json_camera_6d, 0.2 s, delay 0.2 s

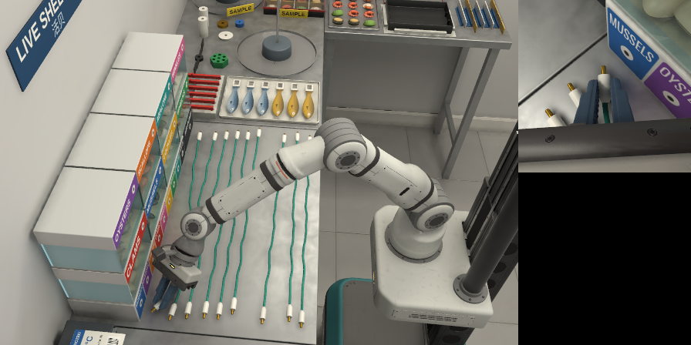R -238 312 1287, -44 87 24, -74 -50 45, 13. Base. Camera 1181, 1 -68 -73
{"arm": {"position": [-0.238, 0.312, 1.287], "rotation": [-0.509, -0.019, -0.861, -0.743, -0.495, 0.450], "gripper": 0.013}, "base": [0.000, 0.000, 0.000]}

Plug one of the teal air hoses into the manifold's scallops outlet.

{"arm": {"position": [-0.186, 0.280, 1.265], "rotation": [-0.637, -0.131, -0.760, -0.547, -0.618, 0.565], "gripper": 0.000}, "base": [0.000, 0.000, 0.000]}
